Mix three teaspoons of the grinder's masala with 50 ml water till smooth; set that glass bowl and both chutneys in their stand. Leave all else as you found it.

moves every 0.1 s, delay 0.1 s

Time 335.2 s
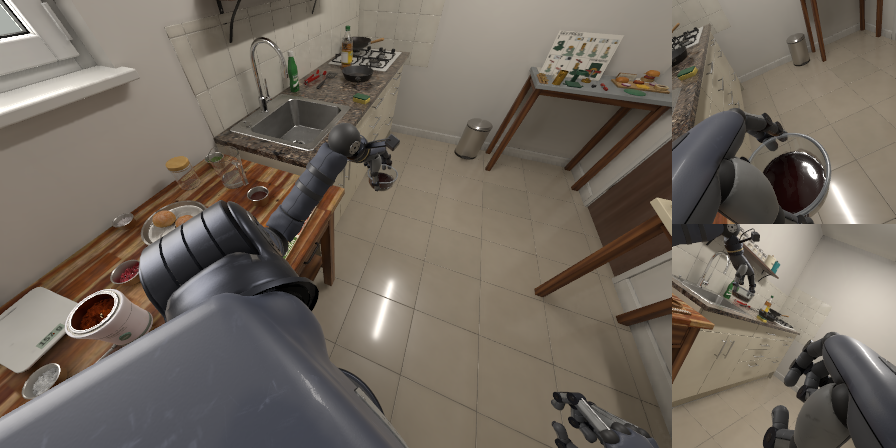C550 R590623248479576562496436577011t518528606i517565608m507543574r490540566l479539559e567597126 L533608386534594497460512409080t514499624i524403625m506405626r490457556l478458551e457615327 E554551

B553503566
L499500501t502480500 B557504571
B560504574
B562505577
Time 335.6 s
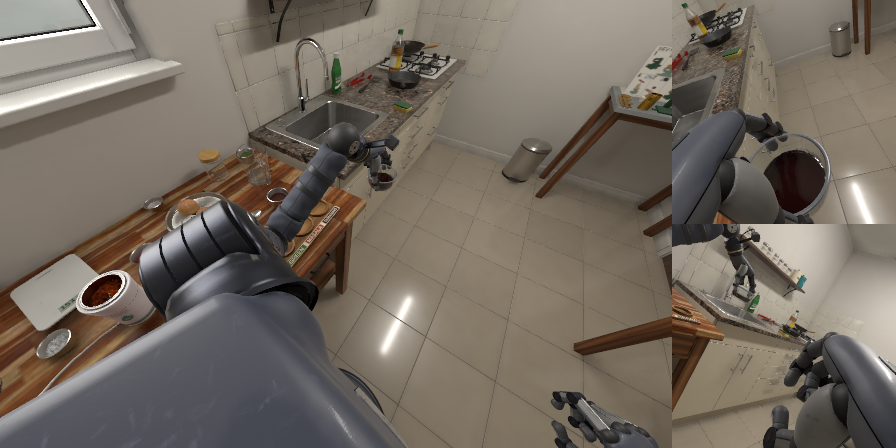C550 R590623248478576562496436577011t518528606i517565608m507543574r490540566l479539559e571598130 L533608386534594497460512409080t514499624i524403625m506405626r490457556l478458551e456615327 E554551

B564505579
R499500501 B566505581
B567505582
Lt503480500 B567506583
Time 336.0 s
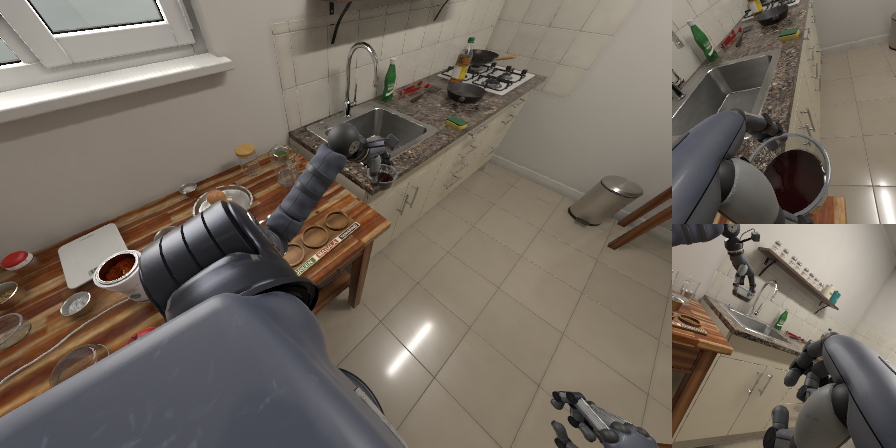C550 R590623248478576562496436577011t518528606i517565608m507543574r490540566l479539559e571598130 L533608386534594497460512409080t514499624i524403625m506406626r490457556l478458551e456615327 E554551

B567506583
R499499501 L498500501 B567505581
B565505579
B563505578
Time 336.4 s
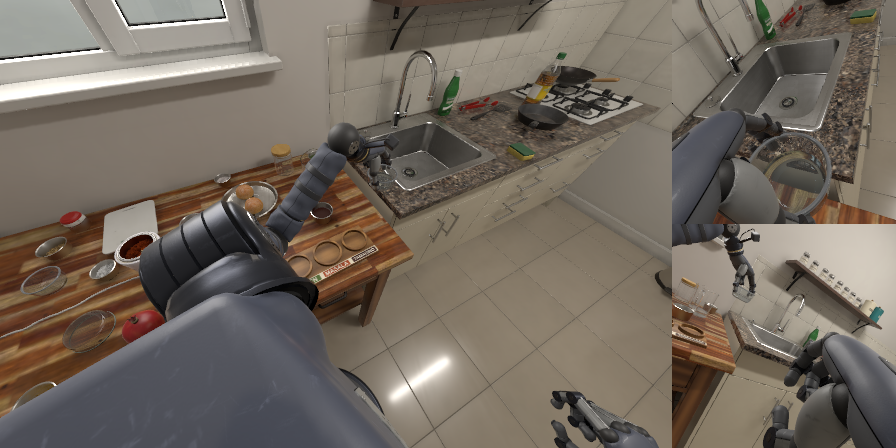C550 R590623248478576562496436577011t518528606i517565608m507543574r490540566l479539559e565598125 L533608386534594497460511409080t516499624i524403625m506406626r490457556l478458551e456615326 E554551

B561505575
B558505571
B555504567
B551504561
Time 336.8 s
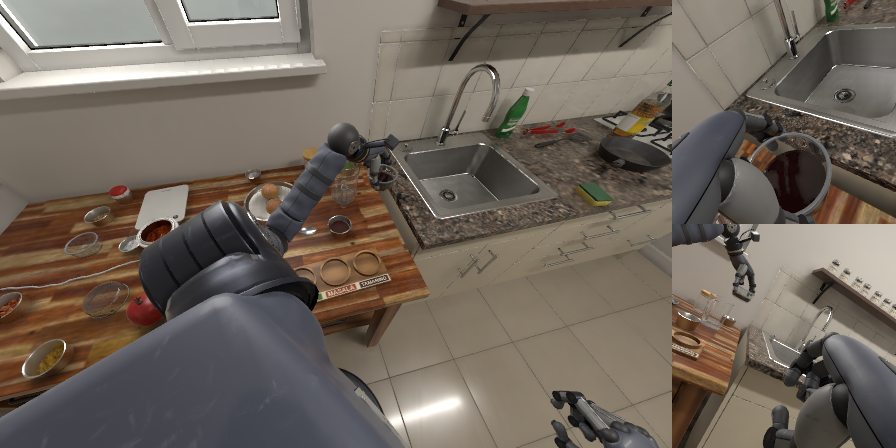C550 R590623248478576562496436577011t518528606i517565608m507543574r490540566l479539559e571598129 L533608386534594497460511409080t516499624i524403625m506406626r490457556l478458551e456615327 E554551

L500499499 B547503557
B542503552
B537503545
B532502538
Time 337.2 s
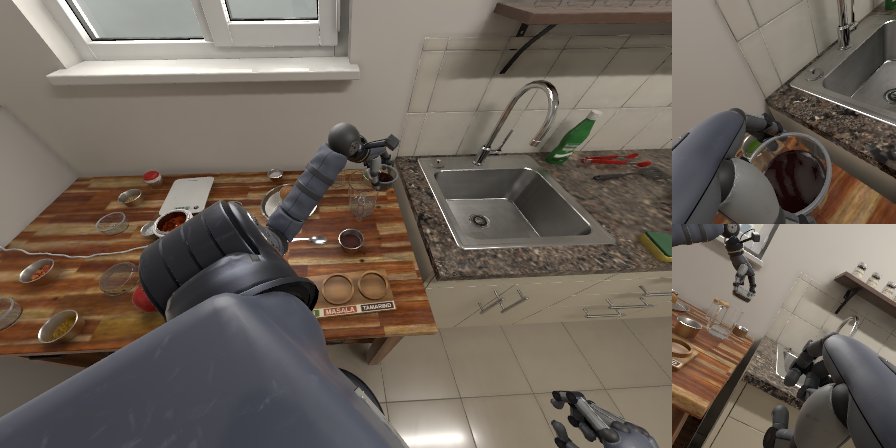C551 R590623248478576562496436577011t518528606i517565608m507543574r490540566l479539559e567598126 L533608386534594497460511409080t516499624i524403625m506406626r490457556l478458551e456615326 E554551

R498499498 B527502529
B521501522
L500498498 B515501515
R499500498 B509501509
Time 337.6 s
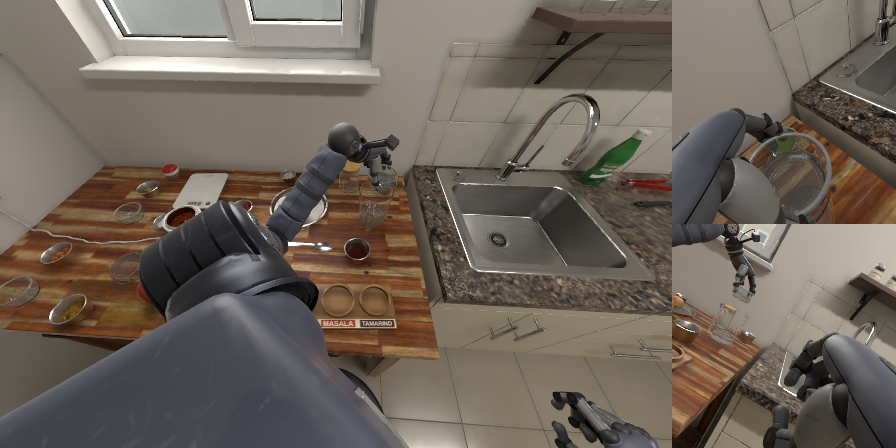C551 R590623248478576562496436577011t518528606i517565608m507543574r490540566l479539559e570597128 L533608386534594497460511409080t516499624i524403625m506406626r490457556l478458551e456615326 E554551

L500498498 B503501505
B500501510
Lt500480500 B499501522
L497499500 B500501538
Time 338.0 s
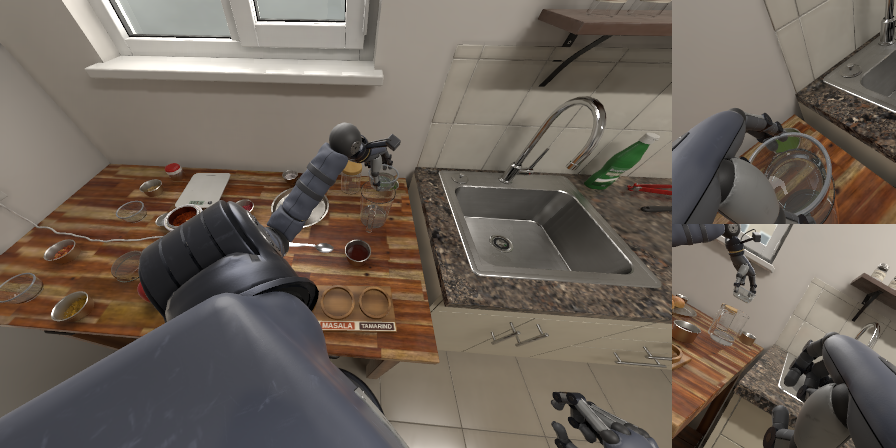C550 R590623248478576562496436577011t518528606i517565608m507543574r490540566l479539559e570598129 L534608386534594497460511409080t516499624i524403625m506406626r490457556l478458551e458615327 E554551

B500501549
R500500502 B500501559
L499500501 B500501565
R499499500 B500501571
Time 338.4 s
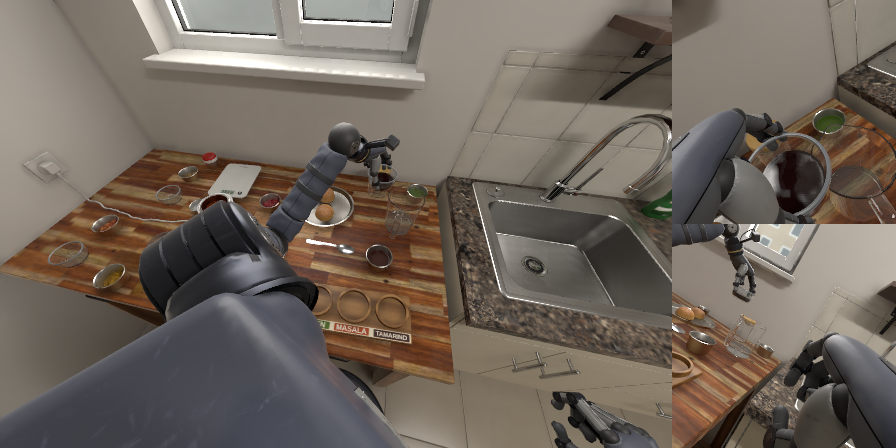C551 R590623248478576562496436577011t518528606i517565608m507543574r490540566l479539559e568598127 L533608386534594497460511409080t515499624i524403625m506406626r490457556l478458551e459615327 E554551

B499501574
B499501576
R500500500 B499501574
B499501569
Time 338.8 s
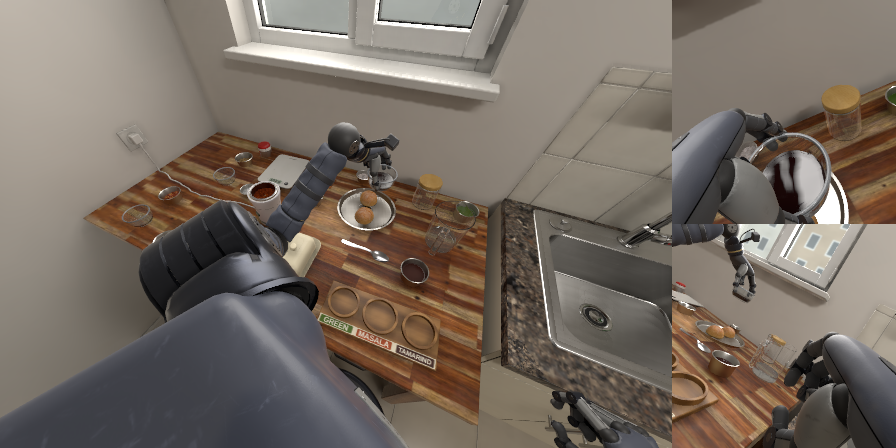C550 R590623248478576562496436577011t518528606i517565608m507543574r490540566l479539559e568598127 L533608386534594497460511409080t515499624i524403625m506406626r490457556l478458551e460615328 E554551

B499501562
Lt502480501 B499501554
B499501543
B499501530
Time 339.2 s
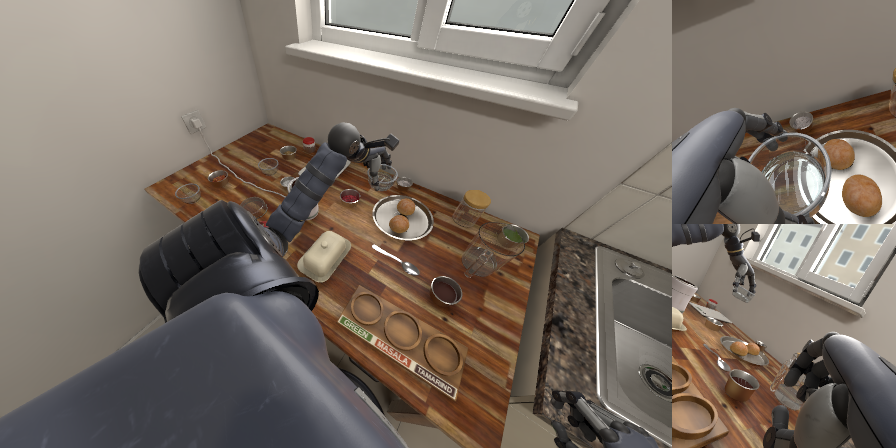C551 R590623248478576562496436577011t518528606i517565608m507543574r490540566l479539559e571598129 L533608386534594497460511409080t515499624i524403625m506406626r490457556l478458551e457615327 E554551

R500500498 L501499499 B499501517
L502499498
R501500498 L502499498
hold
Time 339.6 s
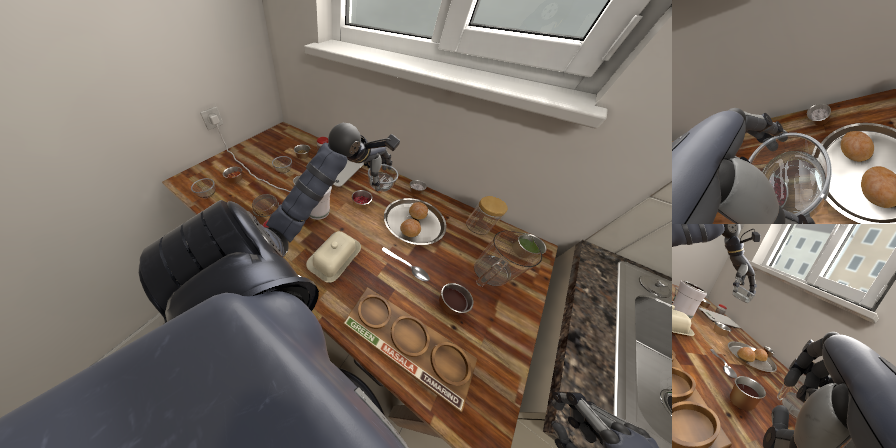C551 R590623248478576562496436577011t518528606i517565608m507543574r490540566l479539559e571598129 L533608386534594497460511409080t515499624i524403625m506406626r490457556l478458551e457615327 E554551

hold
hold
B500500500
hold
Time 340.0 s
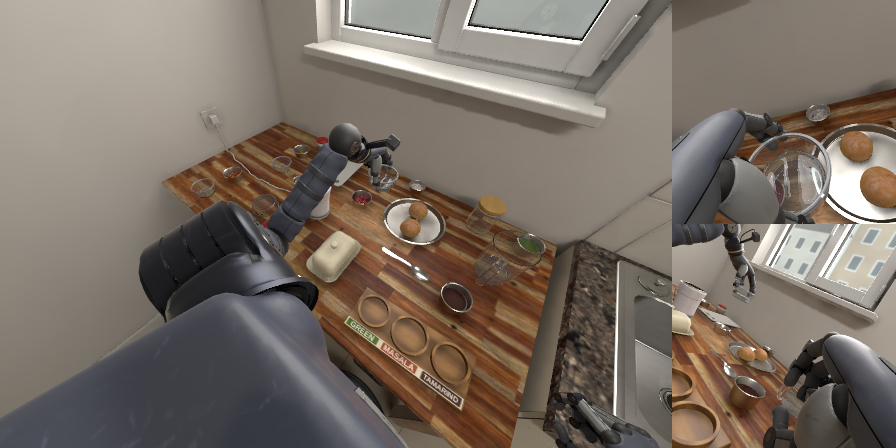C550 R590623248478576562496436577011t518528606i517565608m507543574r490540566l479539559e571598129 L534608386534594497460511409080t515499624i524403625m506406626r490457556l478458551e457615327 E554551

hold
hold
hold
Lt503479500m499506499
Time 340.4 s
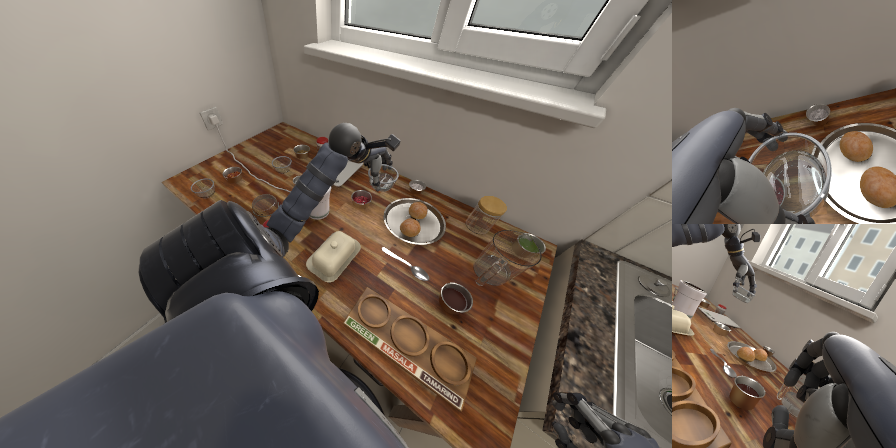C550 R590623248478576562496436577011t518528606i517565608m507543574r490540566l479539559e571598129 L534608386534594497460511409080t515499624i524403625m506406626r490457556l478458551e457615327 E554551

hold
hold
hold
hold
